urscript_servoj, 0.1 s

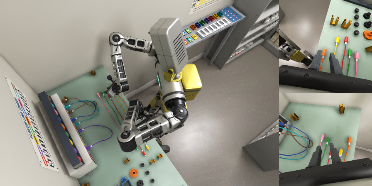R joints 102 16 -118 117 -118 93 -40, 430 -109 122, 52 -38 -77, -59 -81 0, 25. L joints 92 23 -122 130 -81 93 43, 196 193 71, -30 56 -77, 88 47 0, 25. Torso joints 457. Base. Camera 349 559 1277, -11 -47 -88, -99 14 5
servoj([1.7863, 0.2762, -2.0631, 2.0345, -2.0526, 1.6151, -0.6944]) # right
rq_move(197) # right
servoj([1.6019, 0.4051, -2.1343, 2.2606, -1.4214, 1.6317, 0.7522]) # left
rq_move(197) # left
set_torso([0.457])
set_base([0.000, 0.000, 0.0000])

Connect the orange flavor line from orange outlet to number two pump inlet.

servoj([1.7672, 0.3265, -2.0734, 2.0564, -2.0106, 1.6758, -0.5748]) # right
